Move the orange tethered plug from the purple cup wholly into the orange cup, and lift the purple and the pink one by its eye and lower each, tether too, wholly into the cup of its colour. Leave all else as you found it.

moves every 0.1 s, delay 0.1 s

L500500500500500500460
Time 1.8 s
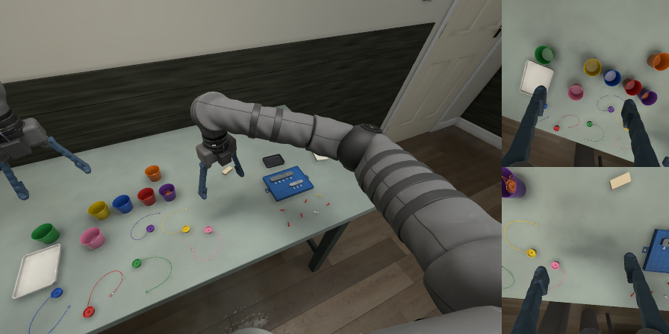C546 R476628355500600500578500563124e556571333 L371606339500600500578500563124e354558259

L507503503501504498460
L516509508503510496460
L532518515507521492460
L546526522512531489475
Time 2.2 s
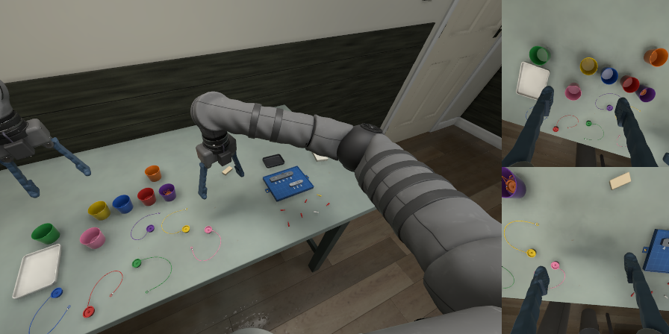C546 R476628355500600500578500563124e556571333 L374608340503600502582497558089e354559259

L557532528517541487500
L563537531523548486500
L563538532528551486500
L560538530533552487500
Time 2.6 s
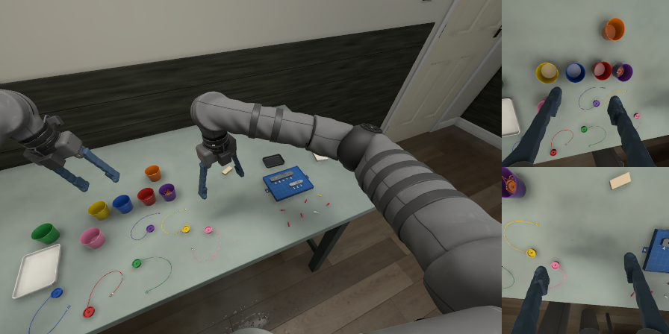C546 R476628355500600500578500563124e556571333 L395620351524595517597475505078e357574260

L553536527537551490500
L546535524540549493500e518558482
L537531520541544495500
L529527517540538497500
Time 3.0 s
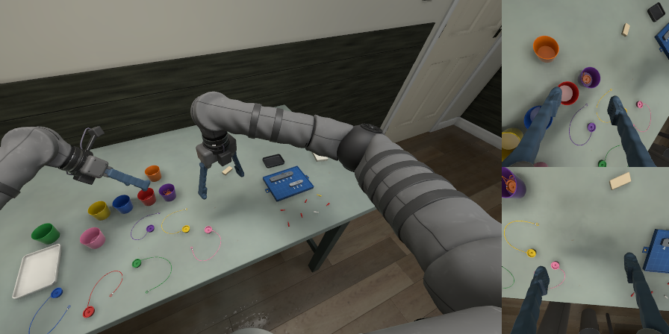C546 R476628355500600500578500563124e556571333 L412632359549581533578477442078e363592256

L520523513533528498500
L515520509524519499500
L510515506515510499500
L506509503
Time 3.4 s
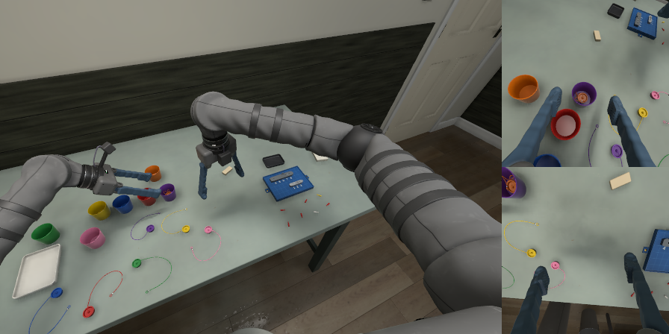C546 R476628355500600500578500563124e556571333 L417638362560569541559497420078e368601253

L502504501503501500500
hold
hold
L504510503
L508520507
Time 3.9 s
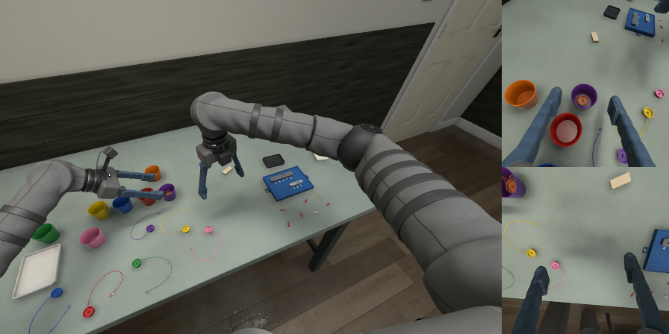C546 R476628355500600500578500563124e556571333 L418639363561567543558500418078e369604252

L514530511
L516533512
L517532512
L515528511500500501500
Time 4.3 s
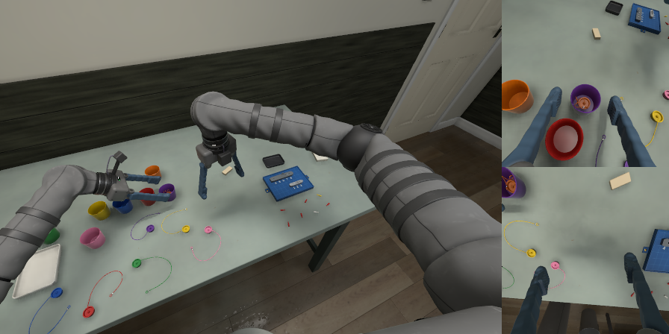C546 R476628355500600500578500563124e556571333 L422649366561567543557500418078e375609256

L510518508
L505509504500500501462
hold
hold
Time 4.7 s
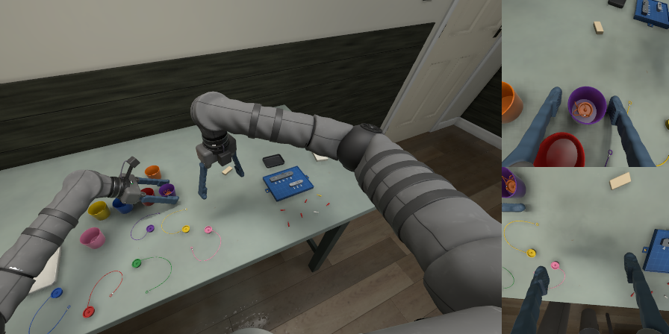C546 R476628355500600500578500563124e556571333 L426654368561567543557500418078e378611257

hold
hold
hold
hold
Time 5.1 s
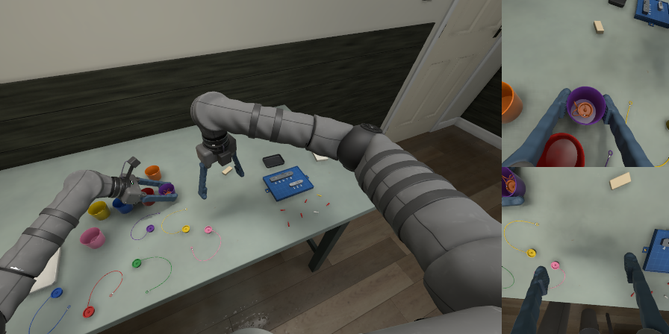C546 R476628355500600500578500563124e556571333 L426655369561567543557500418047e378611258

hold
L500498500500500500492
L500489500
L500477500500500501500
L497466502499502506500
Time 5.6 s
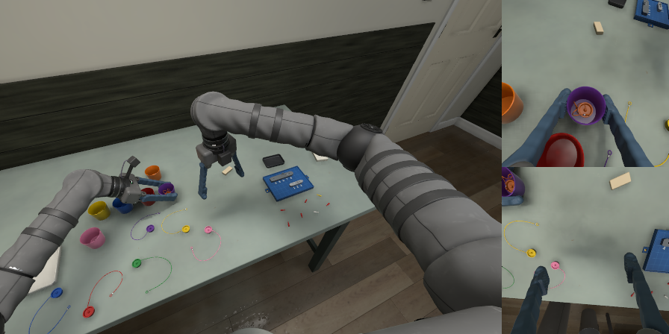C546 R476628355500600500578500563124e556571333 L426652368560567543557500418047e377610257

L494462504497504513500
L486467509496506522500
L479474515494508530500
L469482522494509535500
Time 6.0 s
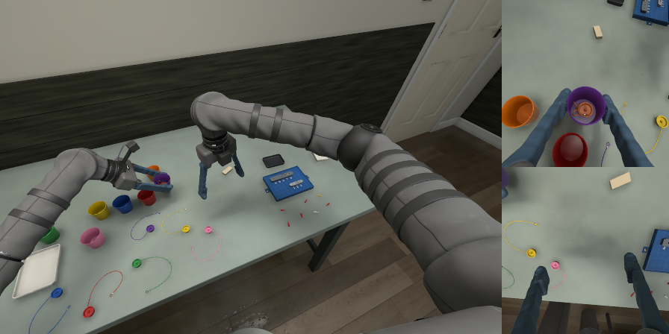C546 R476628355500600500578500563124e556571333 L422641371548580537552509415047e374600266

L462487527493510537500
L457493530493509538500
L454498532493509538500
L453503533494509539500
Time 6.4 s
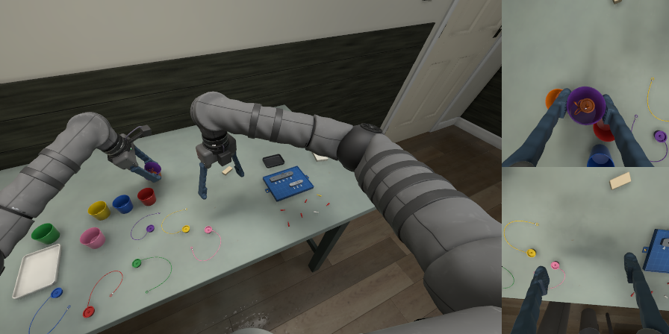C546 R476628355500600500578500563124e556571333 L411638379519594528538519409047e377591279

L455506532494510538500
L461509528494509536500
L469509522495508532500
L481507514496507529500
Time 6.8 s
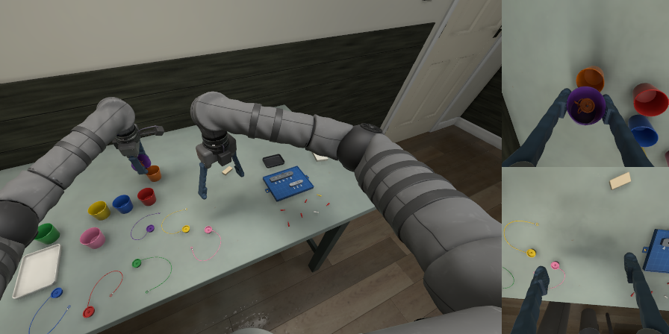C546 R476628355500600500578500563124e556571333 L396640390478596520517523404047e392582295

L492504507496507525500
L499502503496506523500
L502501501496506522500
L503500501496506522500
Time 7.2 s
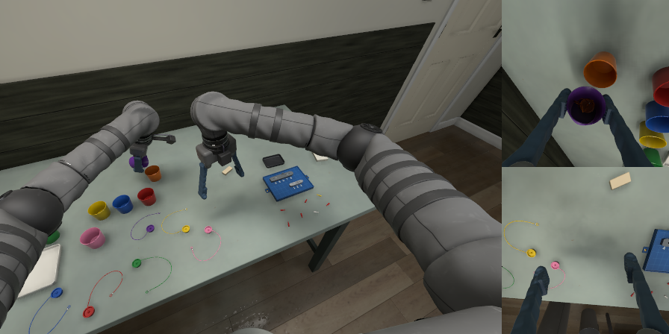C546 R476628355500600500578500563124e556571333 L393641392457588518505522403047e398581299

L503499501496506522500
L503499501496506522500
L503500501497506522500
L504500501497506522500
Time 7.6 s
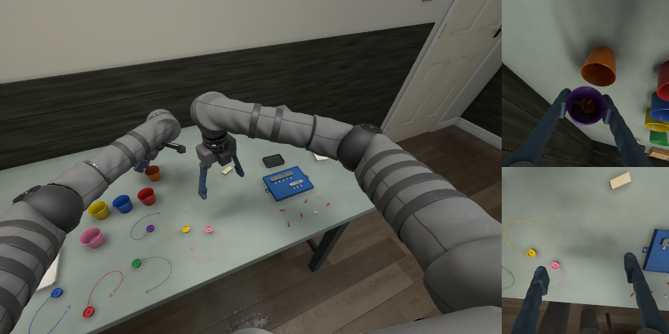C546 R476628355500600500578500563124e556571333 L394641392437576518493517402047e405583302

L504501500497506522500
L504501500496506522500
L504502500496506522500
L504500501496506522500
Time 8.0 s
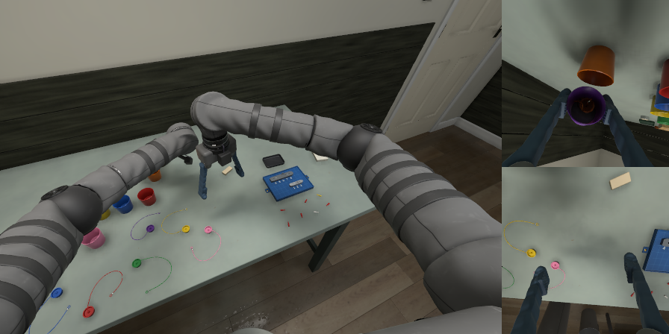C546 R476628355500600500578500563124e556571333 L395641392422559520483510402047e413585304

L505499501496506522500
L505498500496505522500
L505498500497505521500
L504497500497505519500
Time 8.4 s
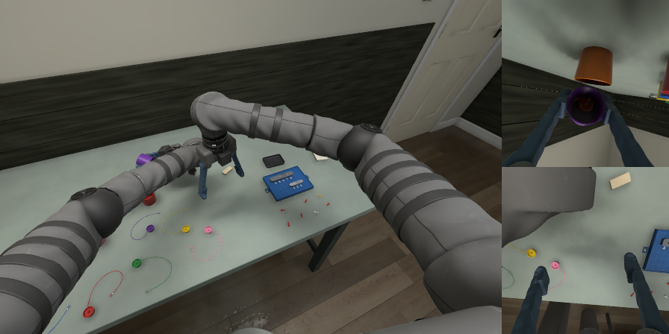C546 R476628355500600500578500563124e556571333 L397641392410536524474499403047e424589305

L504497500497505517500
hold
L502500500499502506500
hold
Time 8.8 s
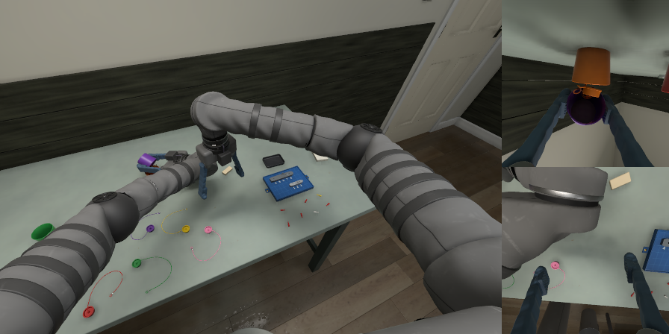C546 R476628355500600500578500563124e556571333 L398640392406523527471493405047e429592304

hold
hold
hold
hold
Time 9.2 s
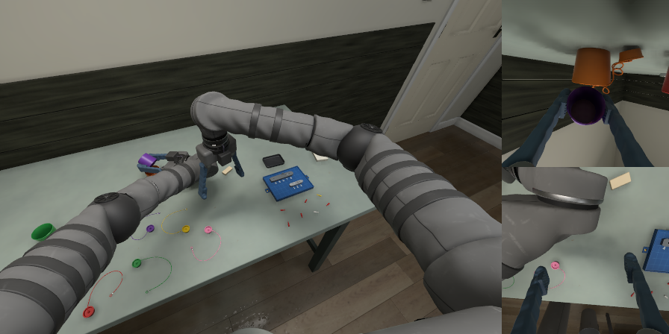C546 R476628355500600500578500563124e556571333 L398640392406522527470492405047e429592304

hold
hold
hold
hold
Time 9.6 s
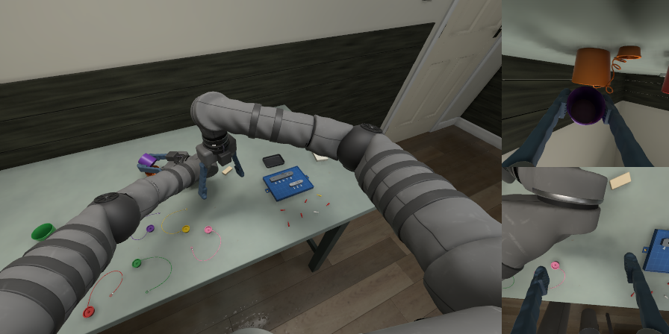C546 R476628355500600500578500563124e556571333 L398640392406522527470493405047e429592304

hold
hold
hold
hold
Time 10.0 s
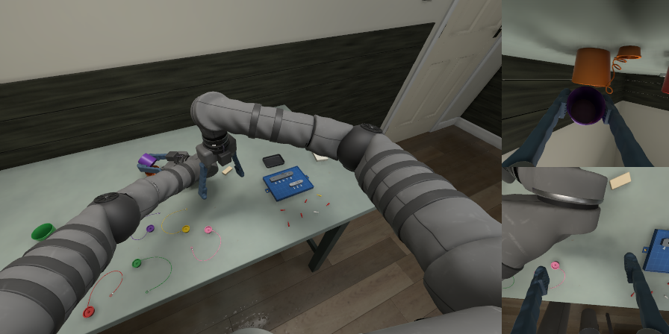C546 R476628355500600500578500563124e556571333 L398640392406522527470493405047e429592304

hold
hold
hold
hold
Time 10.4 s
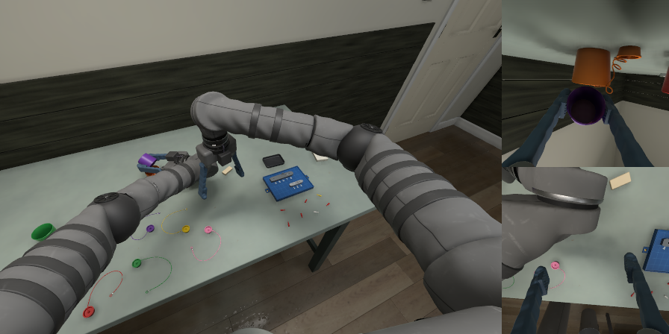C546 R476628355500600500578500563124e556571333 L398640392406522527470493405047e429592304

hold
hold
hold
hold
